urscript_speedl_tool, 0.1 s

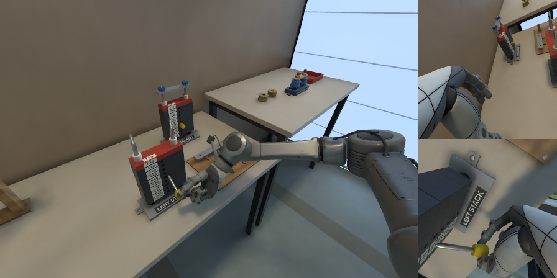R -82 473 346, -83 8 -55, 5 100 6, 5, tips 16 36 134, 28 65 136, 7 48 68, -11 46 60. L -500 200 306, 1 100 -1, -24 -1 -97, 62, tips 12 -12 134, 26 -90 135, 7 -90 135, -11 -43 71. Base. Head -11 36. Camera 572, 0 59 81, 100 0 0

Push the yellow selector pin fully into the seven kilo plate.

speedl(in_tool([0.028, -0.006, 0.005, 0.00, 0.00, 0.00]), a=5) # right
rq_move(255) # right
set_thumb([0.010, 0.000, 0.000]) # right
set_index([0.000, 0.000, 0.000]) # right
set_middle([0.000, 0.000, 0.000]) # right
set_ring([0.000, 0.000, 0.000]) # right
speedl(in_tool([0.000, 0.000, 0.000, 0.00, 0.00, 0.00]), a=5) # left
rq_move(104) # left
set_thumb([0.000, 0.000, 0.000]) # left
set_index([0.000, 0.000, 0.000]) # left
set_middle([0.000, 0.000, 0.000]) # left
set_ring([0.000, 0.000, 0.000]) # left
set_base([0.000, 0.000, 0.00])
set_head([0.00, 0.00])
